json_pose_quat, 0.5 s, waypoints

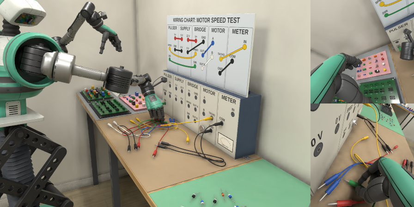R 569 -318 24, 20 -11 -97, -47 -88 0, 0, tips 15 36 124, 16 56 126, 6 44 71, -10 40 63, -21 39 57. L 489 -39 353, 0 0 -100, -100 0 0, 96, tips 15 12 123, 21 -106 124, 4 -106 125, -13 -107 122, -28 -104 102. Base. Camera -320 -1164 510, 67 67 -31, 70 -71 -1
{"right": {"position": [0.569, -0.318, 0.024], "rotation": [0.027, 0.964, -0.239, 0.112], "gripper": 0.000, "thumb": [0.015, 0.036, 0.124], "index": [0.016, 0.056, 0.126], "middle": [0.006, 0.044, 0.071], "ring": [-0.010, 0.040, 0.063], "little": [-0.021, 0.039, 0.057]}, "left": {"position": [0.489, -0.039, 0.353], "rotation": [0.000, 0.707, -0.707, 0.002], "gripper": 0.096, "thumb": [0.015, 0.012, 0.123], "index": [0.021, -0.106, 0.124], "middle": [0.004, -0.106, 0.125], "ring": [-0.013, -0.107, 0.122], "little": [-0.028, -0.104, 0.102]}, "base": [0.000, 0.000, 0.000]}

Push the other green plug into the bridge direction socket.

{"right": {"thumb": [0.016, 0.042, 0.122], "index": [0.017, 0.050, 0.124], "middle": [0.006, 0.044, 0.066], "ring": [-0.010, 0.041, 0.059], "little": [-0.021, 0.041, 0.053]}}
